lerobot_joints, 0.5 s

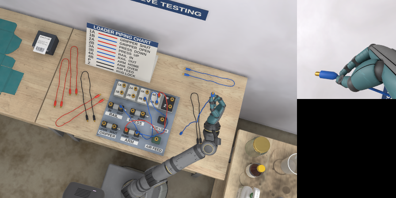R joints 40 21 -10 36 113 49 49, 469 -203 725, 34 61 72, 87 -49 0, 0, tips 14 34 104, 14 48 105, 5 37 56. Torso joints 495. Base. Camera 31 -60 1957, 28 7 -96, 29 -96 2
{"j1.pos": 39.8, "j2.pos": 20.7, "j3.pos": -9.9, "j4.pos": 35.7, "j5.pos": 113.4, "j6.pos": 48.8, "j7.pos": 48.7, "grip.pos": 0, "thumb_x.pos": 13.8, "thumb_y.pos": 34.1, "thumb_z.pos": 103.8, "index_x.pos": 14.1, "index_y.pos": 47.7, "index_z.pos": 104.7, "middle_x.pos": 5.2, "middle_y.pos": 37.1, "middle_z.pos": 55.9, "t1.pos": 495.3, "forward.pos": 0.0, "left.pos": 0.0, "turn_left.pos": 0.0}

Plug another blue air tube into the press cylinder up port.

{"j1.pos": 39.8, "j2.pos": 20.7, "j3.pos": -9.9, "j4.pos": 35.7, "j5.pos": 113.4, "j6.pos": 48.8, "j7.pos": 48.7, "grip.pos": 0, "thumb_x.pos": 13.5, "thumb_y.pos": 36.6, "thumb_z.pos": 102.9, "index_x.pos": 14.5, "index_y.pos": 44.8, "index_z.pos": 103.8, "middle_x.pos": 5.2, "middle_y.pos": 37.1, "middle_z.pos": 56.2, "t1.pos": 495.3, "forward.pos": 0.0, "left.pos": 0.0, "turn_left.pos": 0.0}
